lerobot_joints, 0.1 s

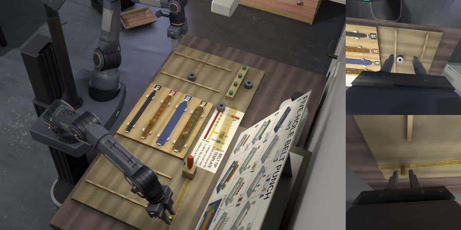R joints 11 48 -14 35 2 68 -25, 696 -426 56, 41 2 -91, -5 100 0, 30. L joints -27 2 -24 82 -19 96 2, 386 301 195, 0 0 -100, 0 100 0, 52. Torso joints 583. Base. Camera 1013 -1100 1524, -27 58 -77, 91 42 1
{"right_j1.pos": 10.6, "right_j2.pos": 48.3, "right_j3.pos": -14.5, "right_j4.pos": 35.4, "right_j5.pos": 1.9, "right_j6.pos": 67.9, "right_j7.pos": -25.2, "right_grip.pos": 27, "left_j1.pos": -27.5, "left_j2.pos": 2.4, "left_j3.pos": -23.7, "left_j4.pos": 82.2, "left_j5.pos": -19.0, "left_j6.pos": 96.3, "left_j7.pos": 1.6, "left_grip.pos": 47, "t1.pos": 582.7, "forward.pos": 0.0, "left.pos": 0.0, "turn_left.pos": 0.0}

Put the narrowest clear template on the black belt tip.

{"right_j1.pos": 10.8, "right_j2.pos": 48.2, "right_j3.pos": -14.4, "right_j4.pos": 37.6, "right_j5.pos": 2.0, "right_j6.pos": 65.6, "right_j7.pos": -25.5, "right_grip.pos": 27, "left_j1.pos": -27.5, "left_j2.pos": 2.4, "left_j3.pos": -23.7, "left_j4.pos": 82.2, "left_j5.pos": -19.0, "left_j6.pos": 96.3, "left_j7.pos": 1.6, "left_grip.pos": 47, "t1.pos": 582.7, "forward.pos": -0.2, "left.pos": 0.2, "turn_left.pos": 0.0}
